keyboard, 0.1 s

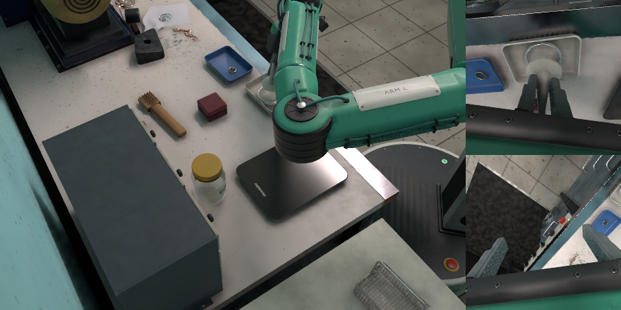R 163 592 1158, 0 100 0, -22 0 -98, 110. L 89 810 865, -26 96 -9, 30 -1 -95, 19. Camera 893, -2 80 60, 100 2 0

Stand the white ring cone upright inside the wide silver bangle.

L> a1 f5 x19
